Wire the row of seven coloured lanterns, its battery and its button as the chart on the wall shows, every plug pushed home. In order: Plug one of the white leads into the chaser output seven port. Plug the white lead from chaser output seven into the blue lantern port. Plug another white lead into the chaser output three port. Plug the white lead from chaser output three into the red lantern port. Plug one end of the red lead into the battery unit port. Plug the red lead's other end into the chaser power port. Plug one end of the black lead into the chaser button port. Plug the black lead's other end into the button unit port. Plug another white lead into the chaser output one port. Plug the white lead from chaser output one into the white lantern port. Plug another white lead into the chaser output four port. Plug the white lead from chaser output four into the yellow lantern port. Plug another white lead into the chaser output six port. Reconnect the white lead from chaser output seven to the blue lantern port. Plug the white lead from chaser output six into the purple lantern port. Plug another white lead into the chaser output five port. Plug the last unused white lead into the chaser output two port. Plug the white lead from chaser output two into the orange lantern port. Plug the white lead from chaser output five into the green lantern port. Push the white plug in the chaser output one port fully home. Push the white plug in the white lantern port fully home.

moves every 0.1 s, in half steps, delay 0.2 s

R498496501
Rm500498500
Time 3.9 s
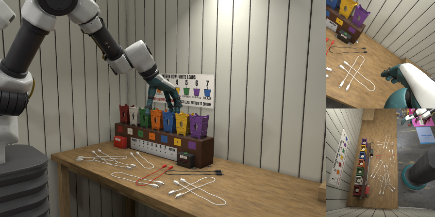C509 R500545504500600500575500566096t515488623i521606624m504606625r487607622l472604602e437461430

Ri498500500m500481499r500489501l500498501
Ri496500500m500456485r500458494l502476507
R498498501i495500500m502446462r502437467l506446496
Rm502461457r503451448l507440468
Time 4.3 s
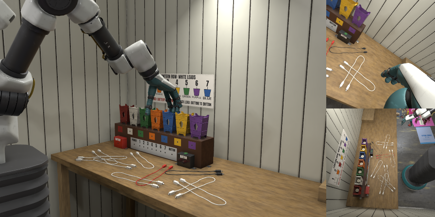C509 R500545504500600500575500566091t515488623i519605624m504582622r487588622l472596606e437461430

Ri498500500m502484471r502479458l505464455
Rl501490466
Rm500499494l500501485
Rm500500495r500500498
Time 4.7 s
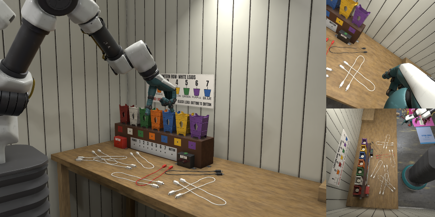C509 R500545504500600500575500566072t515488623i515605624m506544579r490539571l479538566e437461430

Rr500500498l500501497 B500499502
Rr500500498 B500498508
Rr500500498 B500495515
B499493523
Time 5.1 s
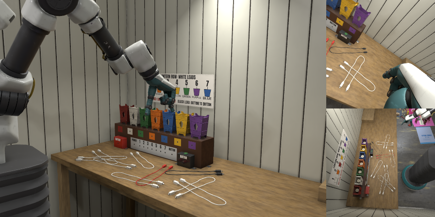C509 R500545505500600500574500567072t515488623i515606624m506544574r490539568l478539560e438461430

Rr500501499l501500500 B499490531
Rr500501499 B500488538
B500486545
B499484551
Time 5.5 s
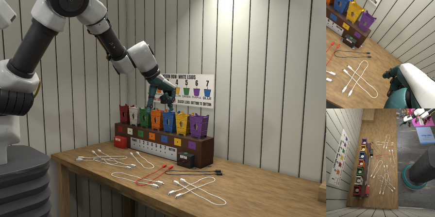C509 R500545514500600500568500573072t515488623i515606624m506544574r490540567l479539559e445461434

B499482558
B500481562
B500479568
B500477572
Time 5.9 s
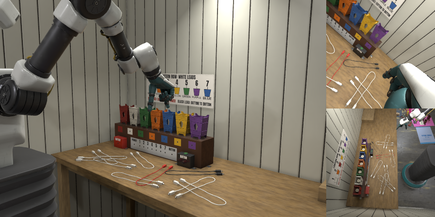C509 R497545532500600500554500584072t515488623i515606624m506544574r490540567l479539559e457461444

B500476574
B500476577
B500475580
B499475582
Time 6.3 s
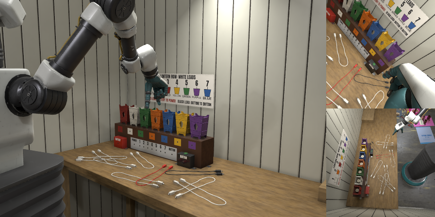C509 R490545555500600500534500594072t515488623i515606624m506544574r490540567l479539559e470461460

B499475582
B500475581
B500474581
B500475579
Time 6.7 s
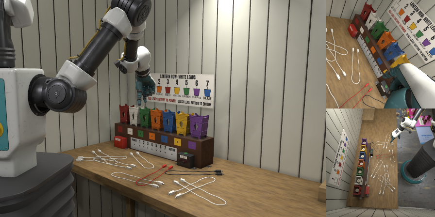C509 R474545577500600500509500600072t515488623i515606624m506544574r490540567l479539559e479461480

B500476576
B500477573
B500479569
B500480564
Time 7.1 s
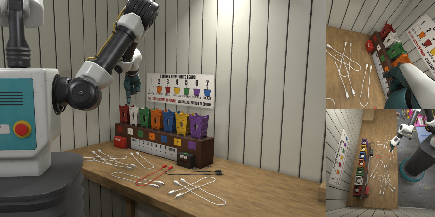C509 R456545594500600500485500599072t515488623i515606624m506544574r490540567l479539559e484461501

B499481559
B499483554
B500485548
B500487541
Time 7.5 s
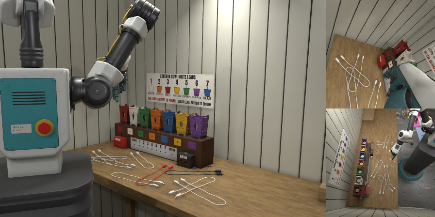C509 R439545604500600500467500594072t515488623i515606624m506544574r490540567l479539559e483461517

B499490535
B499492527
B500494519
B500496511
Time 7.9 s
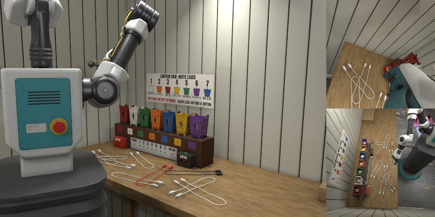C509 R428545608500600500457500590072t515488623i515606624m506544574r490540567l479539559e482461527

B500499504
hold
hold
hold
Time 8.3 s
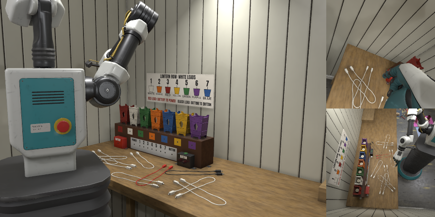C509 R426545609500600500455500589072t515488623i515606624m506544574r490540567l479539559e481461529

hold
hold
hold
R498496499
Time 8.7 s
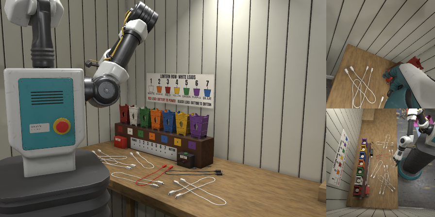C509 R426545609500600500455500589072t515488623i515606624m506544574r490540567l479539559e482461529

R502494501
R505494504502500501500
R510492507504502501500
R514492510504502501500
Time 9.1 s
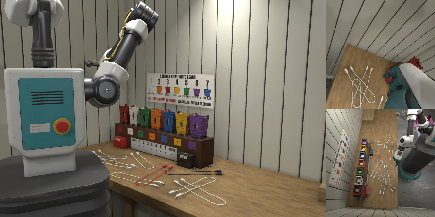C509 R427545610499600500455499589072t515488623i515606624m506544574r490540567l479539559e483462529

R517492513504502501500
R519490514506504502500
R522490517506504502500
R527490520506504502500
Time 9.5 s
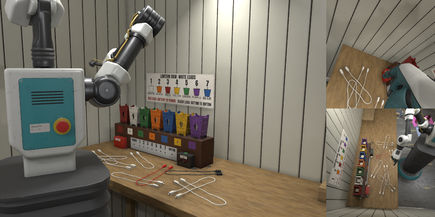C509 R431544613498600504457496590072t515488623i515606624m506544574r490540567l479539559e490466530

R531490522508506502500
R533492522508508502500
R536494525508508502500
R540494526510510503500
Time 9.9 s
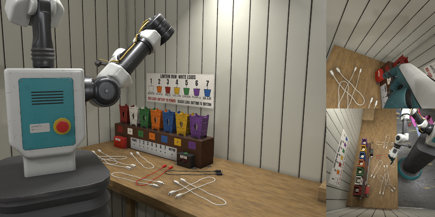C509 R438542618496600509462491592072t515488623i515606624m506544574r490540567l479539559e499474531

R544496527510512503500
R548500529510512503500
R552504530510514503500
R554508530510516503500
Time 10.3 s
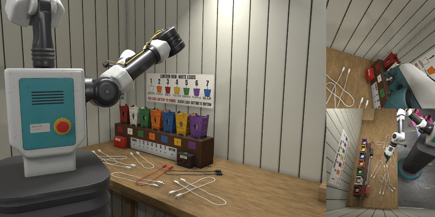C509 R448542625495599516469483594072t515488623i515606624m506544574r490540567l479539559e509486532

R552512528510516503500
R552518528509518505500
R553522526509520505500
R555528524507522504500
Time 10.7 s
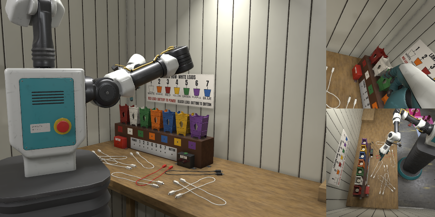C509 R461545632494597523482476595072t515488623i515606624m506544574r490540567l479539559e518504533

R554534522507524504500
R549540518505526504500
R546546515503526505500
R542550512503526505500
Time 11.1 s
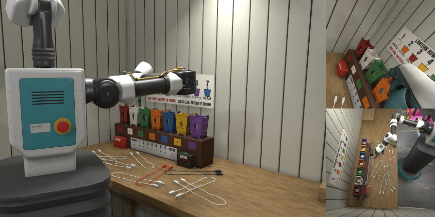C509 R473553637495596529500471596072t515488623i515606624m506544574r490540567l479539559e522525533

R537556509503526505500e485612502
R532558505501526504500e477604502
R525562501498526506500
R518564497496526505500
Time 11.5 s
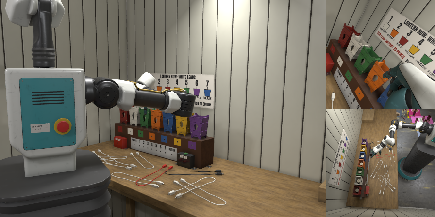C509 R482566640497595530521471593072t515488623i515606624m506544574r490540567l479539559e518548534

R510566495496526505500
R500564494498526506500
R492558493500524506500
R480552496504522507500
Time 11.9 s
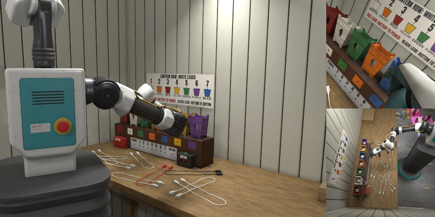C509 R485581639498596529540475588072t515488623i515606624m506544574r490540567l479539559e509567534

R473548498508518507500
R469542499510516507500
R467536499510516507500
R463532498510514507500
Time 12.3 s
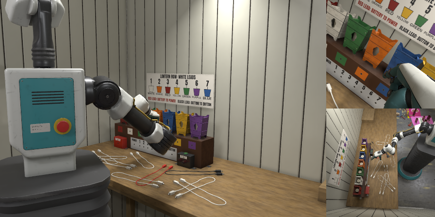C509 R480592639496594534554473580072t515488623i515606624m506544574r490540567l479539559e497582532

R460530495510514507500
R462524495509512505500
R462520493509510505500
R463518491509510505500
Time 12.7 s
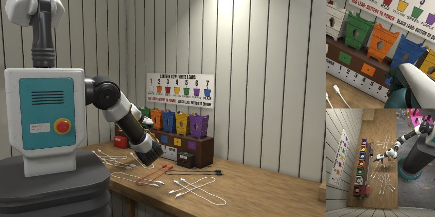C509 R472599639496591541563471572072t515488623i515606624m506544574r490540567l479539559e483592530

R465518492507508504500
R467512492505506504500
R469508493505506504500
R473508492503506503500
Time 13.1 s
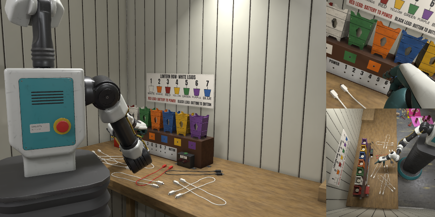C509 R464603638495589546568469566072t515488623i515606624m506544574r490540567l479539559e473598528

R477506493504504501500
R481502494504504501500
R485500496
R491498495
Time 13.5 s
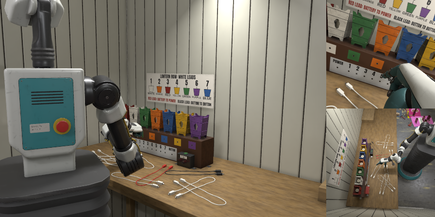C509 R459605637496587549571468562072t515488623i515606624m506544574r490540567l479539559e467600526

R495498496
hold
hold
hold
hold
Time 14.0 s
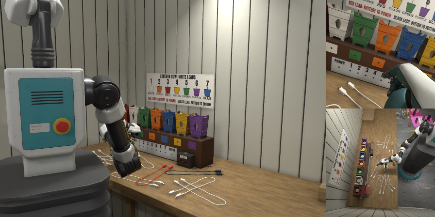C509 R458605637496587549572469562072t515488623i515606624m506544574r490540567l479539559e466601526

hold
R497494495
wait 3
R497506495488500492500t500508502i500493502
R495518490476500483500t500512502i500489502
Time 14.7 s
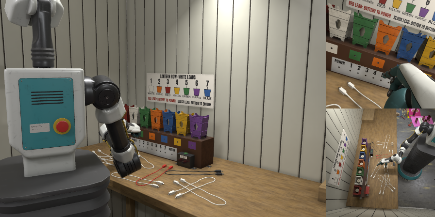C509 R458605636496587549572469562072t515488623i515606624m506544574r490540567l479539559e466601526

R492526485466498475500t500512501i500487501
R492530483458496471500t500510500i500489500
R493532481455496470500t500509499i500490499
R495534480455496470500t500510500i500489500
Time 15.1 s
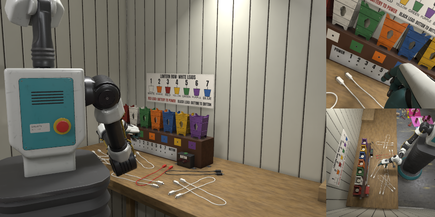C509 R457610633508595530567472569052t515501625i515592626m506544574r490540567l479539559e457600530

R496536478455494470500t500511500i500488500
R495538476454494472500t500511500i500488500
R495538476457494475500t500509500i500488500
R496540478462494479500t500509500i500490500
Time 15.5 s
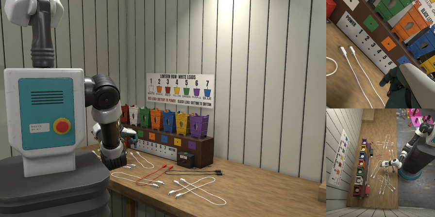C509 R457619628530595497558484580033t515513625i515577626m506544574r490540567l479539559e448597535

R498536479470496483500t500509500i500495500
R499530483476496489500t500502499i500495499
R499516489487498494500t501514496i502483495m500500498r500500498l500500498
Rt500504499i500496499m501500500r500500499l500499500
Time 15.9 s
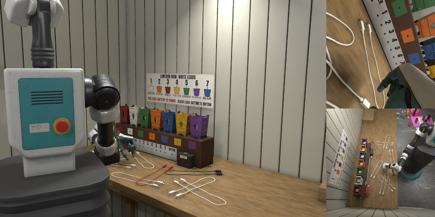C509 R457627623544586474554498584016t515524625i516567626m506544574r490540567l479539559e442595537

R499496498500500500500t501514497i501490497m500500498r500501498l500500499
Rt499497502i498509503m500500501r500500501l500500501
Rt500501500i500500501m499500500r500501500
Rt499493502i499508502m500500502r500500501
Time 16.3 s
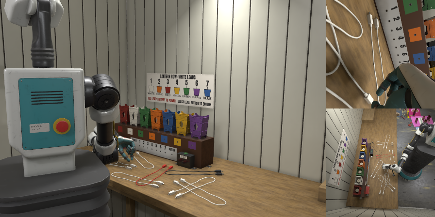C509 R457629622546584471553500585000t516535622i516556623m506544573r490540565l479539558e442595538

Ri499505501m500500501
hold
hold
R506508495
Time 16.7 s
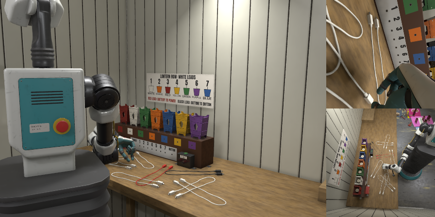C509 R457629622545584471553500585010t515529624i515564625m506544574r490540566l479539559e442595538

R510520495501500498500
R510526495
R508522494
R504520495500502500500
